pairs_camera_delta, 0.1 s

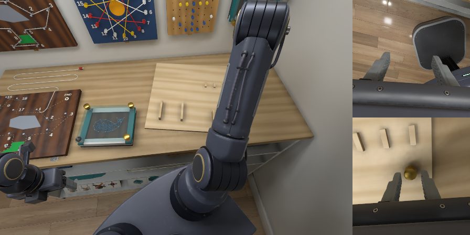R 279 -128 835, -1 53 85, 100 9 -4, 34. L -361 223 529, 0 53 85, 96 -23 14, 72. Base. Head -36 58. Camera 689, 0 -53 -85

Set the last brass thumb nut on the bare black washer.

R: position x=+0 y=+1 z=+2 rotation rx=+0.2 ry=+0.2 rz=+0.0 | L: position x=+0 y=+0 z=+0 | base forward=+0 left=+0 turn_left=+0.0 | head pan=+0.1 tilt=-0.1
